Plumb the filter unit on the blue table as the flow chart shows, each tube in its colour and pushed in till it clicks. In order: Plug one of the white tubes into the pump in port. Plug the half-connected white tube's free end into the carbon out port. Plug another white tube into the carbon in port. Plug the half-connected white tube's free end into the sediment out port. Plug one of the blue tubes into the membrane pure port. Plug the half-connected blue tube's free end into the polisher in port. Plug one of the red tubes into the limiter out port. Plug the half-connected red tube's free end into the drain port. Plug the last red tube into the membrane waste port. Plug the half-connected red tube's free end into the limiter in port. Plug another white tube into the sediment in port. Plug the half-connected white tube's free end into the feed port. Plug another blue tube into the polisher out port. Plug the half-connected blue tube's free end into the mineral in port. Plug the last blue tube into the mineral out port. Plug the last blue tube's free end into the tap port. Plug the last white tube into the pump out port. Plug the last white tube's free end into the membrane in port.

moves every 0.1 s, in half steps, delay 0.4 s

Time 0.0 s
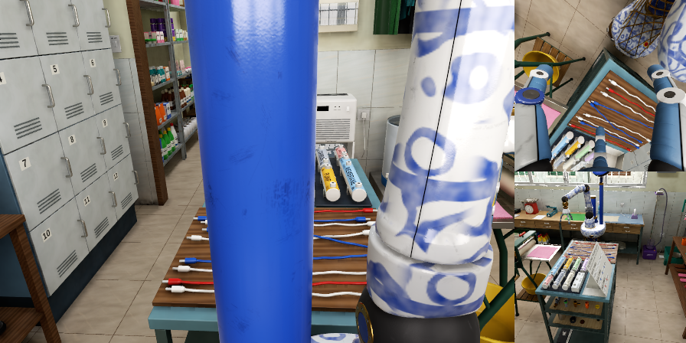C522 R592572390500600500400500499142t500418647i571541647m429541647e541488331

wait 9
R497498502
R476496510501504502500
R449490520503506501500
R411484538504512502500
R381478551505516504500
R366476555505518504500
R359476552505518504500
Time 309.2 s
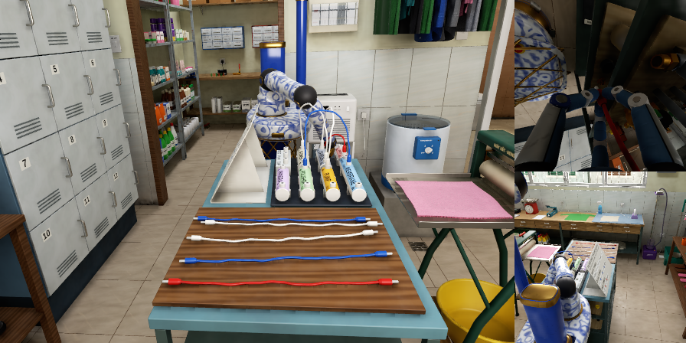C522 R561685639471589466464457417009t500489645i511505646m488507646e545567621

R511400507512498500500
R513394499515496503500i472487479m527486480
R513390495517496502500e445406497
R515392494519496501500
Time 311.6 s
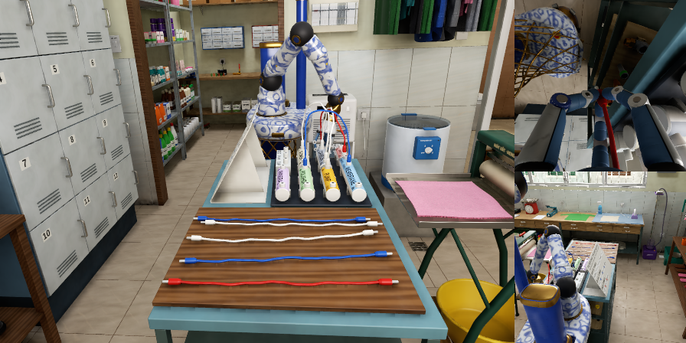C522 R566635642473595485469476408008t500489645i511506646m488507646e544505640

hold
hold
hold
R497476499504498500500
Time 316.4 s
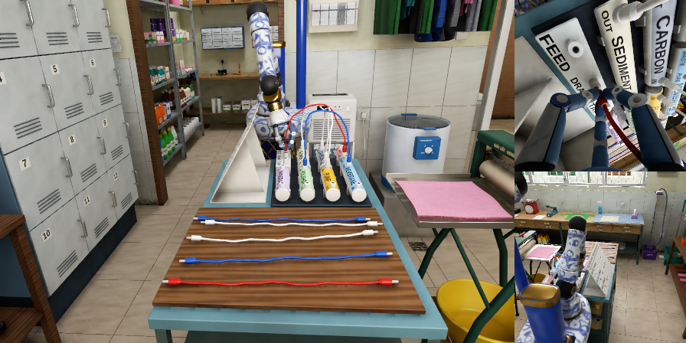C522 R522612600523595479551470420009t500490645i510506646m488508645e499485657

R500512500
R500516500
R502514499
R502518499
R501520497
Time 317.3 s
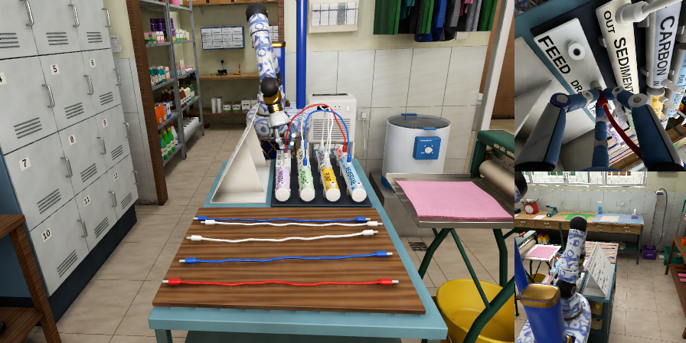C522 R522614600523595478551469420008t500490645i510507646m488509645e498486656

hold
hold
hold
hold
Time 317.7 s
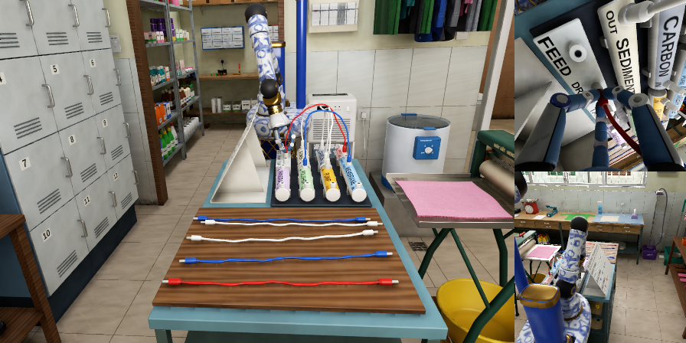C522 R522615600523595478551469420008t500490644i511506646m488508645e497486655

R501504497t500516491i477488485m521488487
Rt500506497i491495495m508495496
Rt500499500i501500500m499500500
Rt500499500m499500500
Rt500499500i501501500m499501500
Rt500498500i501501500m499501500
Rt500496500i503502500m497502500
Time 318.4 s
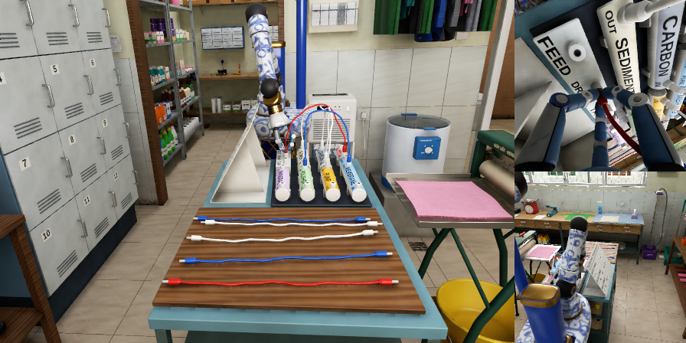C522 R522615600523595479551470420010t500489645i512505646m488508645e498486655

hold
Rm499500500
Rt500498500i502502500
R498496501t500497501i502502500m499500501
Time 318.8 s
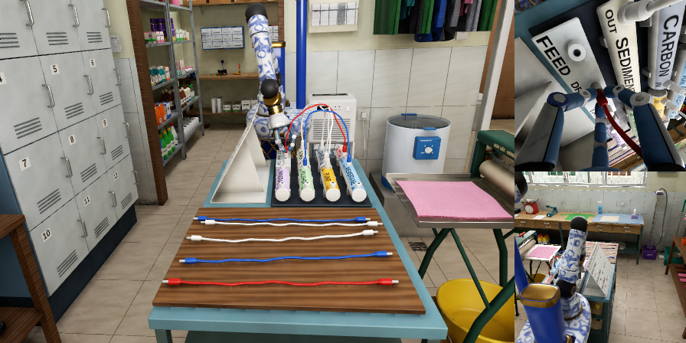C522 R522616600523595479551470420015t500486645i514506646m486509645e497487654

R496486505t500497501i502502500
R492466510498502501500t500497501m498501501
R488442519497506502500
R486416536494518506500i500501500
R488392547491528512500
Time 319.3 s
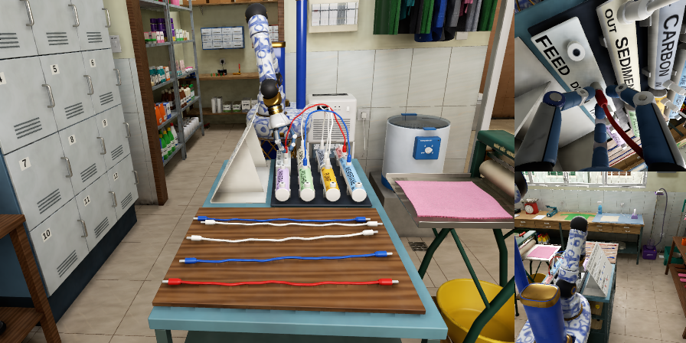C522 R522616600523595479551470420020t500483645i517508646m484509645e497487655

R495376542492532510500
R499366526495528503500
R495368491500522493500
R486372460503522482500t500502500i498499500m501499500
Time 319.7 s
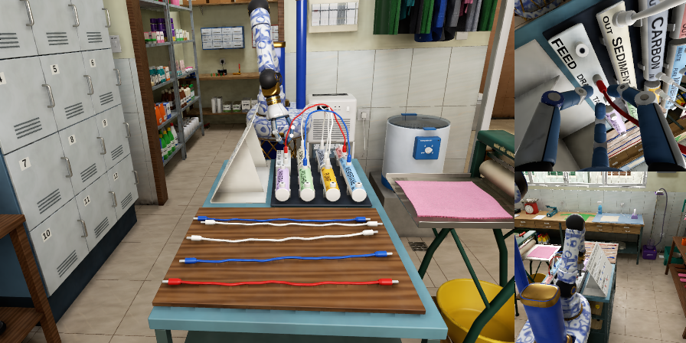C522 R520604604519595475547468418025t500479646i518510646m482510646e502479668

R457392437501534478500t500503499i496498499m503498499
R424410429495548480500t500509497i489493495m511493495
R403428429492558482500t500501500i498499500m501499500
R392442431490562483500t500506498i493496497m507496497
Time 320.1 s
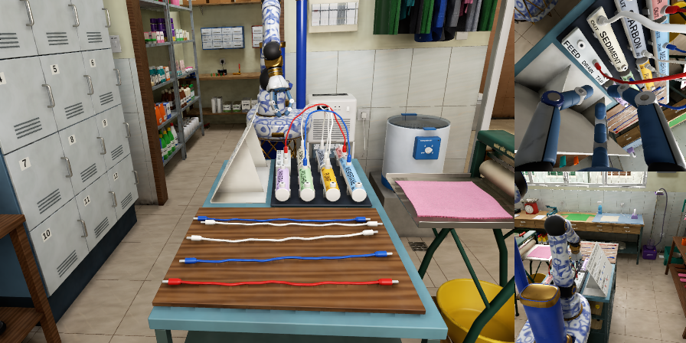C522 R519577608511594467531465411025t500479646i518510646m482510646e515473696

R382454432490562483500t500496502i505503503m495503503
R378466437487556482500
R373476442484552481500
R370482444483548482500
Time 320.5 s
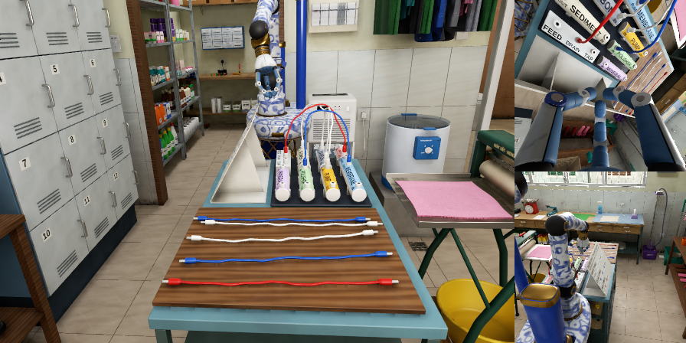C522 R505557595514591461496461408011t500485645i511506644m489506644e513473694

R365490447483544482500
R364496450482542481500
R362500451480540482500
R363500452480538482500
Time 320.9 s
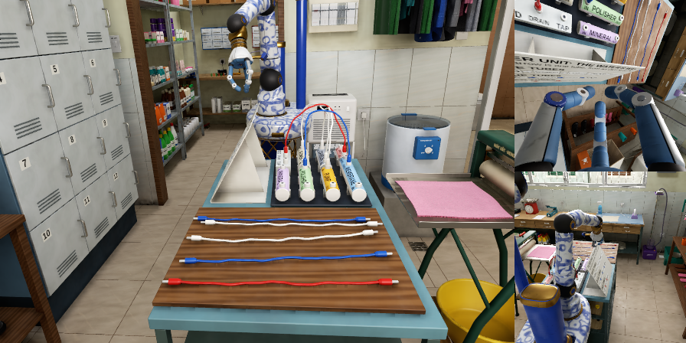C522 R480549581507586450455458421019t500482646i515509646m485509646e506474685

R366502453480538482500
R372502455481536483500
R395502464483528487500
R428502475488520491500
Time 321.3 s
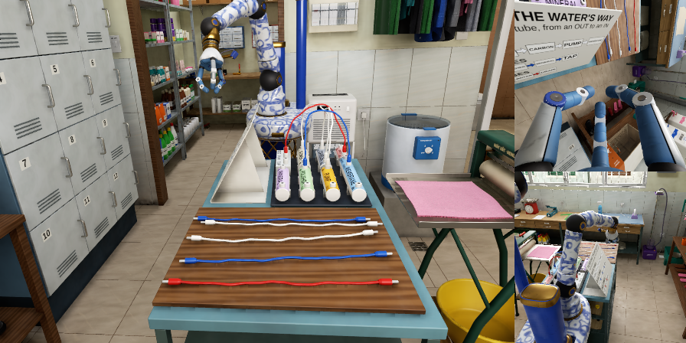C522 R452548571502579439428458444021t500481647i516509647m484509647e495478674

R465500488493512495500
R488500495
hold
hold
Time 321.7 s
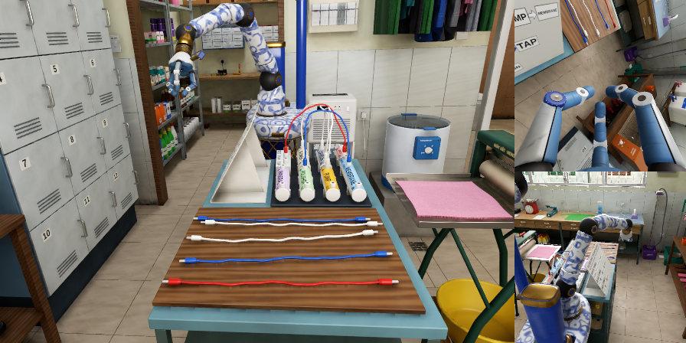C522 R426548562496571430413464468021t500481647i516509647m484509647e482486665

B500498500
B499492500
B497483501
B495475501
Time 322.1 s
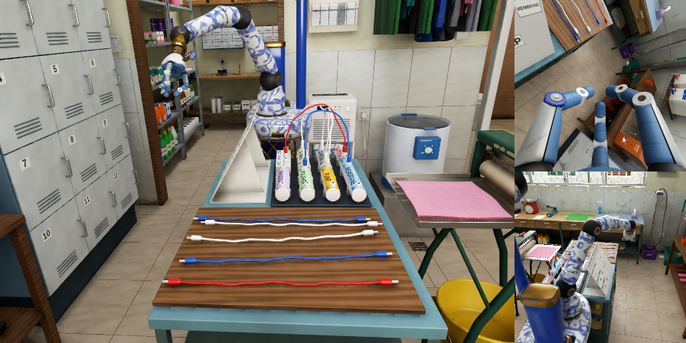C522 R422547560494569428410465474021t500481647i516509647m484509647e480488663

B494467501
B493461501
B493456501
B492453501
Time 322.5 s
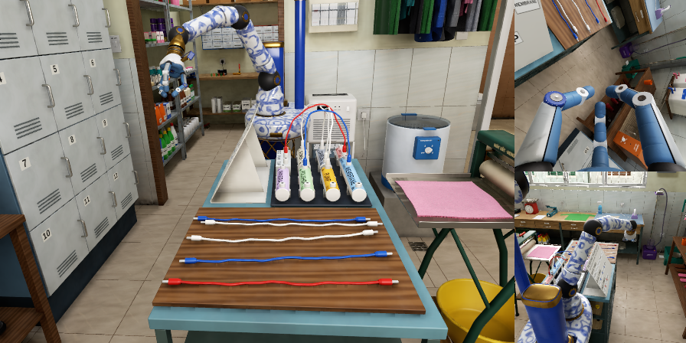C522 R419548561493569428410464474021t500481647i516509647m484509647e477487664

B492452501
B491453501
B492455501
R500500500 B493460501
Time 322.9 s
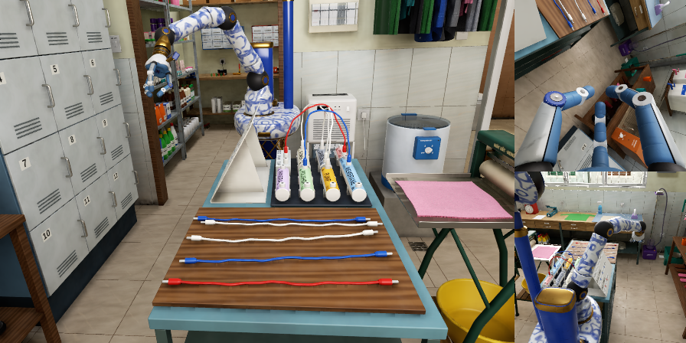C522 R404548565494569428410464474021t500481647i516509647m484509647e461487668

B494466501
B495472501
B497481500
B499490500
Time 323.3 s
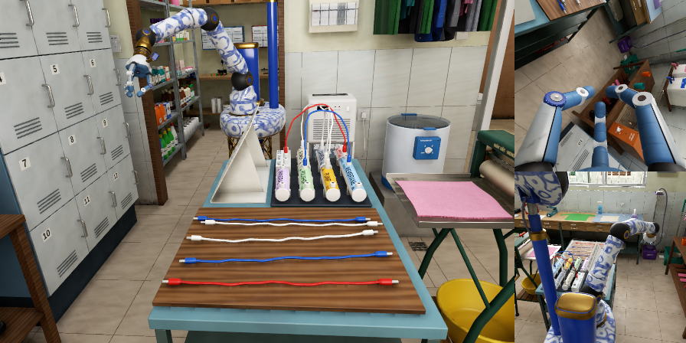C522 R385548570494569428410465473021t500481647i516509647m484509647e442488673

B500496502
B500496508
B500492515
B500487521
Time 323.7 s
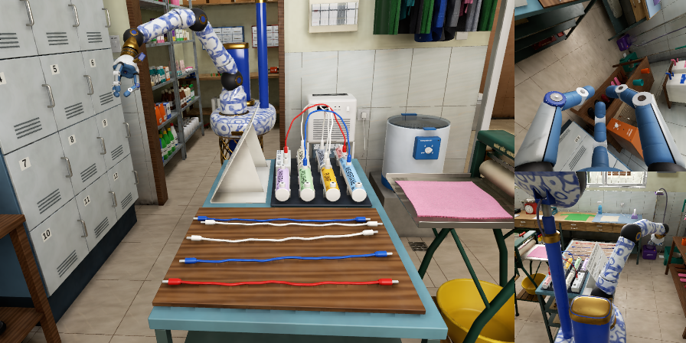C522 R373548573494569428410465473021t500481647i516509647m484509647e431488676

B500482528
B500478535
B501475542
B502471548
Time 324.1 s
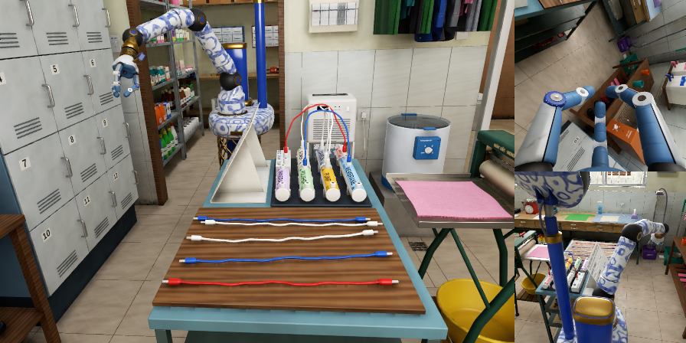C522 R375548571496569428411464471021t500481647i516509647m484509647e430488676

B502467554
B502464560
B502461565
B502458569
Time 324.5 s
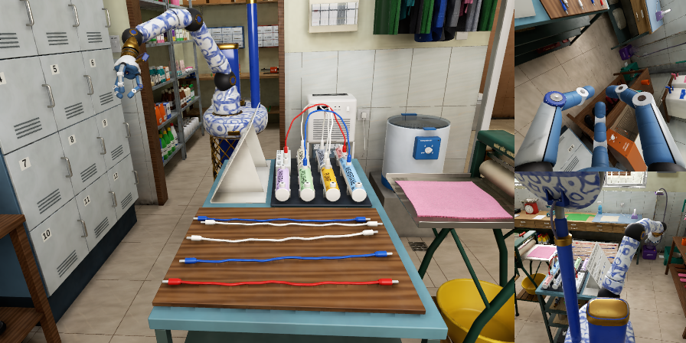C522 R380548565501569428414464464021t500481647i516509647m484509647e426488673

B503454574
B504453576
B504450581
B503449583
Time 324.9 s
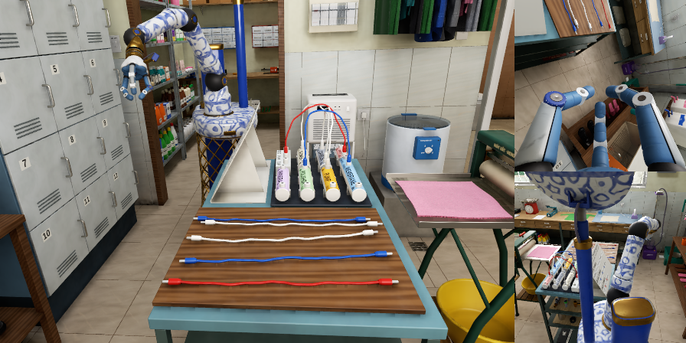C522 R393548553513569429421464451021t500481647i516509647m484509647e421488668

B504448586
B504448585
B505445589
B504446588
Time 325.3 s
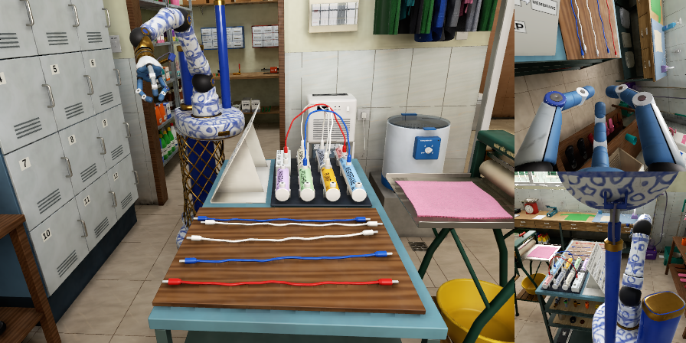C522 R413548541528569434433464435021t500481647i516509647m484509647e415488659

B504446588
B504447586
B505447587
B504449583
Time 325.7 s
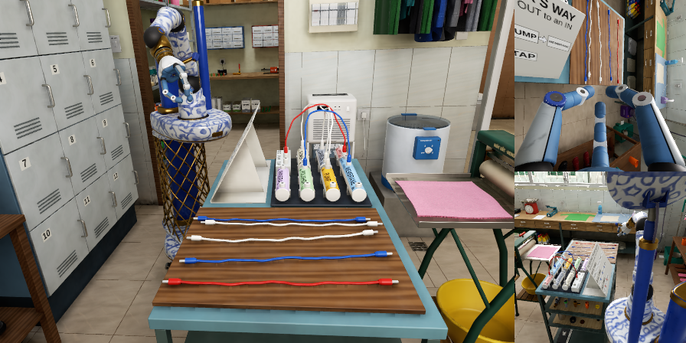C522 R442548533546569444454464419021t500481647i516509647m484509647e411488648

B504450582
B503453578
B503454575
B503456571
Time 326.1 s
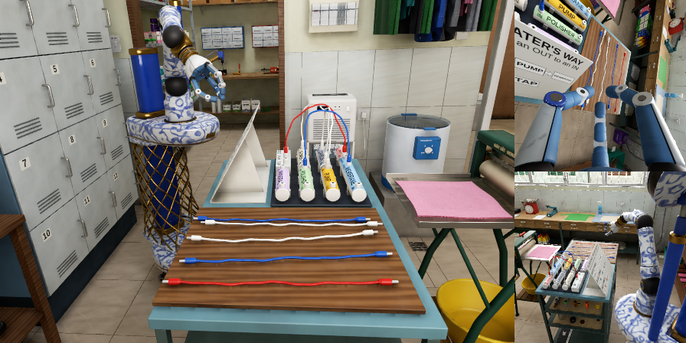C522 R469548533558569457476465410021t500481647i516509647m484509647e410488636

B503459566
B502463560
B501466555
B501470549
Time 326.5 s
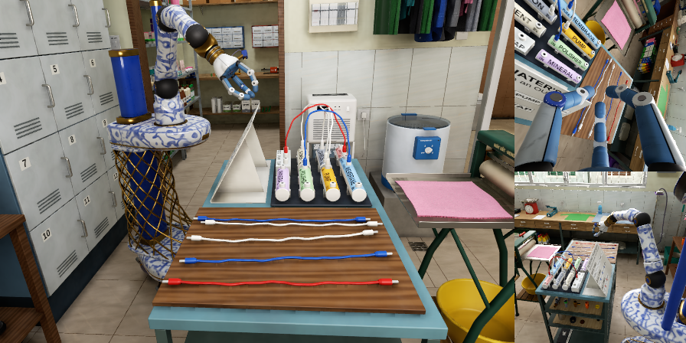C522 R493548539566569472497464407021t500481647i516509647m484509647e412488626

B501474544
B501477538
B501481531
B500485523
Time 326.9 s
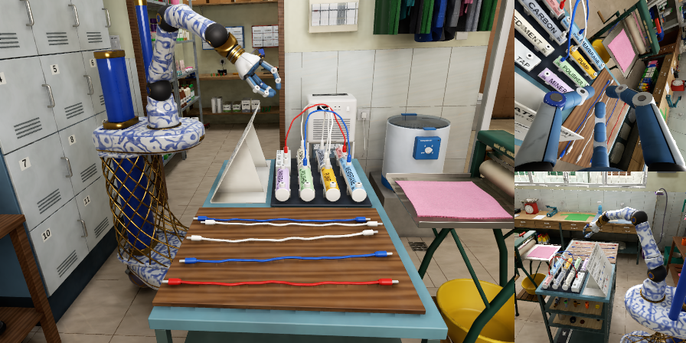C522 R510548547570569484514464408021t500481647i516509647m484509647e415488618

B500489517
B500494510
B500497504
B500496500
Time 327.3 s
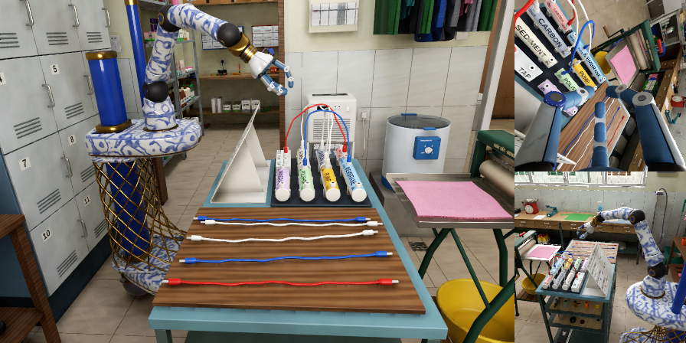C522 R520548554572569492525464410021t500481647i516509647m484509647e418488614

B501491500
B501485500
B501479500
B502474500
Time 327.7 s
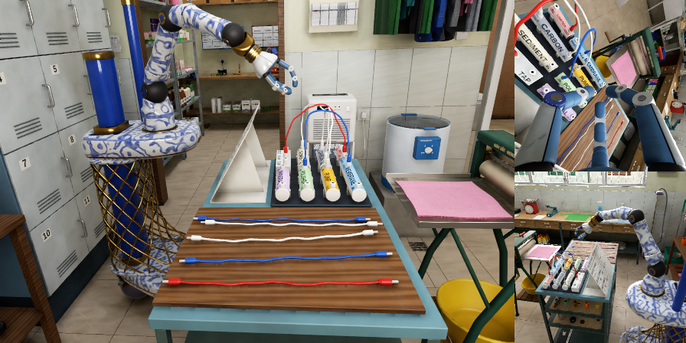C522 R523548556572569495528464411021t500481647i516509647m484509647e418488612

B503469500
B503464500
B502459501
B503454501
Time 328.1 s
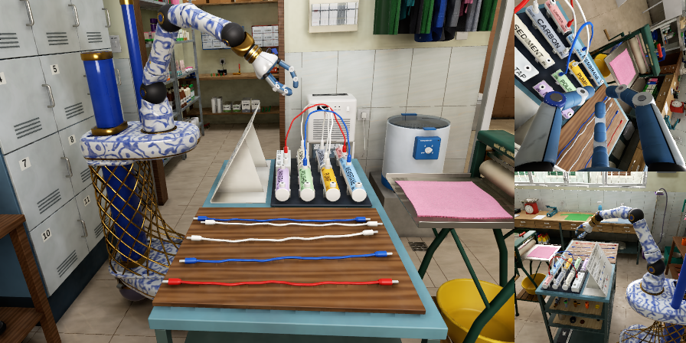C522 R523548550572569495528464411021t500481647i516509647m484509647e418488606

B503450501
B504447500
B504444500
B504442501
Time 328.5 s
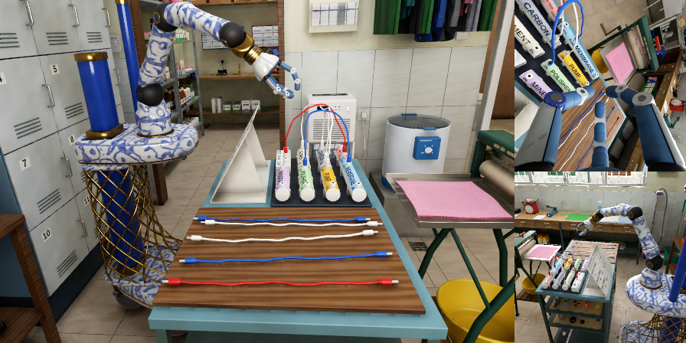C522 R523548536572569495528464411021t500481647i516509647m484509647e418488592

B504440501
B504439501
B504438501
B504438501
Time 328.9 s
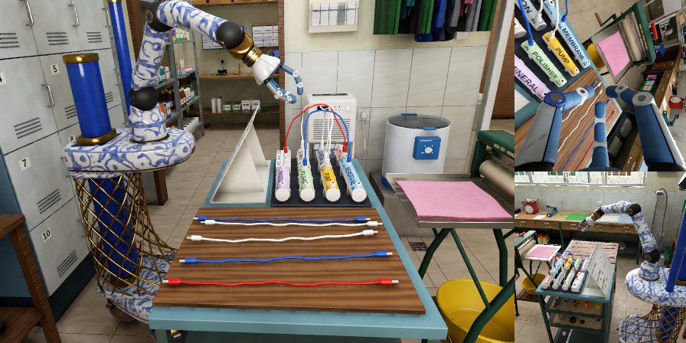C522 R523548514572569495528464411021t500481647i516509647m484509647e418488570

B504437500
B504438500
B504440501
B504442501
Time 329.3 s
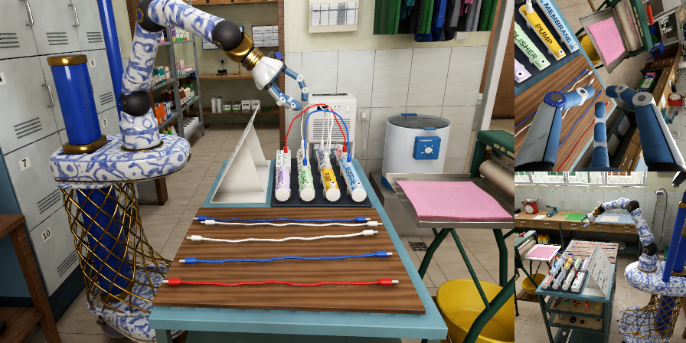C522 R523548492572569495528464411021t500481647i516509647m484509647e418488544

B504444501
B504446501
B503450501
B503454500
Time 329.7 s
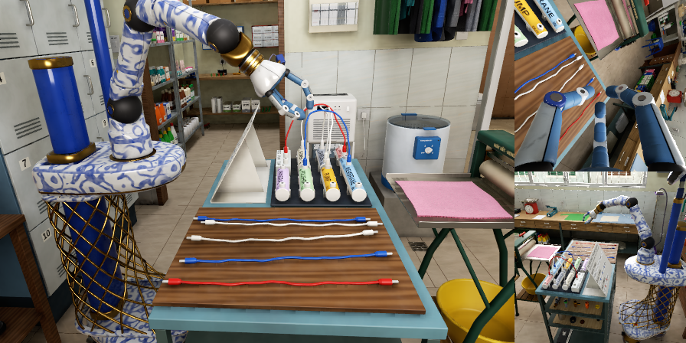C522 R523548463572569495528464411021t500481647i516509647m484509647e418488519

B503458500
B503462500
B502467501
B502473500
